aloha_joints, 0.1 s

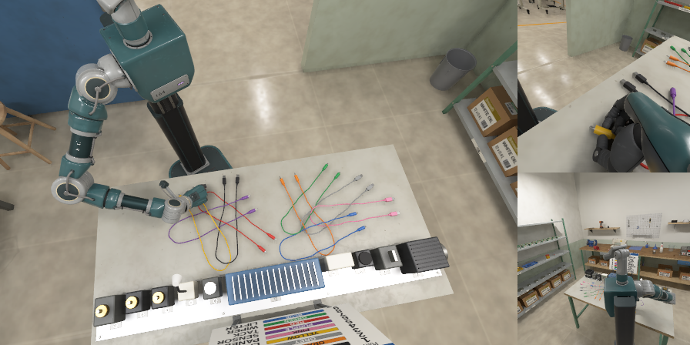R joints 30 49 -70 96 95 -58 -53, 302 -93 -4, -40 2 -92, 4 100 0, 2, tips 18 33 106, 18 57 107, 6 44 74, -10 40 66, -22 39 59. Torso joints 807. Base. Camera 771 -93 1142, -31 23 -92, 57 82 1
[0.515, 0.849, -1.215, 1.679, 1.659, -1.019, -0.928, 0.02, 0.018, 0.033, 0.106, 0.018, 0.057, 0.107, 0.006, 0.044, 0.074, -0.010, 0.040, 0.066, -0.022, 0.039, 0.059, 0.807, 0.000, 0.000, 0.000]

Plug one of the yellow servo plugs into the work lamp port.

[0.516, 0.848, -1.215, 1.678, 1.660, -1.020, -0.929, 0.00, 0.019, 0.040, 0.102, 0.020, 0.050, 0.103, 0.006, 0.044, 0.071, -0.010, 0.040, 0.063, -0.021, 0.039, 0.057, 0.807, 0.000, 0.000, 0.000]
